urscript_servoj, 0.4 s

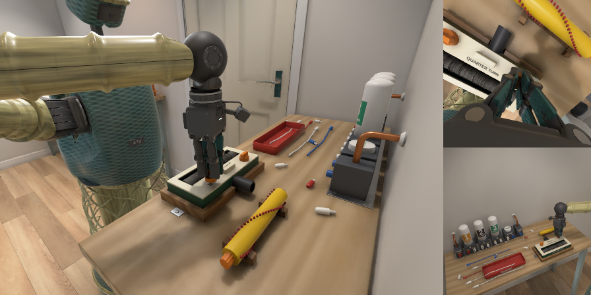R joints 112 33 84 108 110 91 50, 662 -24 96, 0 0 -100, 40 -91 0, 9. Torso joints 444. Camera 984 -297 335, -66 63 -41, 70 71 -3
servoj([1.9575, 0.5768, 1.4688, 1.8768, 1.9113, 1.5795, 0.8683])
rq_move(234)
set_torso([0.444])

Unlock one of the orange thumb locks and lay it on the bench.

servoj([1.9523, 0.4273, 1.4826, 1.7207, 1.9240, 1.5904, 0.8659])
rq_move(255)
